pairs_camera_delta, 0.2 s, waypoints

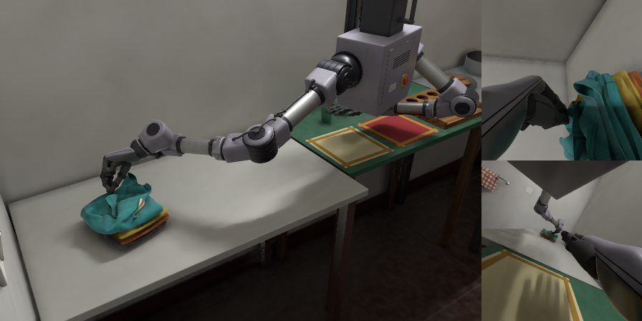R 427 -134 1818, -45 89 10, -77 -34 -55, 29, tips 55 104 74, 30 143 97, 5 154 102, -20 144 98, -44 122 85. L -403 85 1384, -27 94 -20, 95 22 -22, 0, tips 14 -40 126, 21 -51 126, 5 -44 124, -12 -43 56, -28 -40 51. Base. Camera 1703, -2 -85 -52

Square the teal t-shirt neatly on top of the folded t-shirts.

R: position x=+0 y=+0 z=+0 grip=-1 index index_x=+0 index_y=+0 index_z=+0 middle middle_x=+0 middle_y=+0 middle_z=+0 ring ring_x=+0 ring_y=-1 ring_z=+0 little little_x=+0 little_y=+0 little_z=+0 | L: position x=+4 y=-1 z=+2 rotation rx=-0.2 ry=-0.6 rz=-0.1 grip=+1 thumb thumb_x=+3 thumb_y=-24 thumb_z=-9 index index_x=-1 index_y=+14 index_z=-6 middle middle_x=+0 middle_y=+7 middle_z=-5 ring ring_x=+0 ring_y=+1 ring_z=+0 little little_x=+0 little_y=+0 little_z=+0 | base forward=+0 left=+0 turn_left=+0.0
